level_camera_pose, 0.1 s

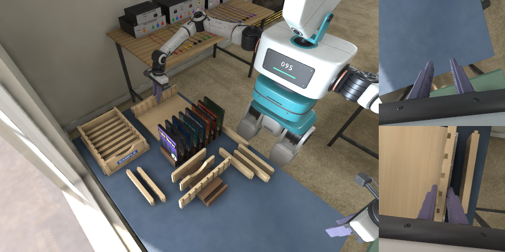R -200 865 938, -16 98 -13, -66 0 75, 21. L 430 685 179, -6 99 11, 87 0 50, 38. Base. Camera 1693, -1 77 64, 100 1 0
R450716485484598487434500575021 L608671295494599511587500550038 B500500500

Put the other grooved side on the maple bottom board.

R450711484484598486434500575021
